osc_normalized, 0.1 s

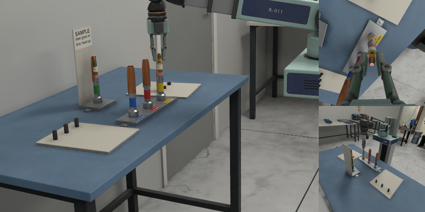R 604 166 1018, 0 0 -100, -85 -53 0, 19. Camera -205 1782 1388, 43 -85 -29, -90 -44 -5

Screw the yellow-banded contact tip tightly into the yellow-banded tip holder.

[0.000, 0.000, 0.000, 0.000, 0.000, 0.331, 0.61]
